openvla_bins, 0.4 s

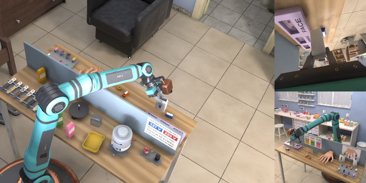R 145 55 1910, 50 77 40, 47 -63 62, 36. Base. Camera 1583, 13 -65 -75

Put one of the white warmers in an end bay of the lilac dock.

166 185 80 127 135 136 73 128 128 128
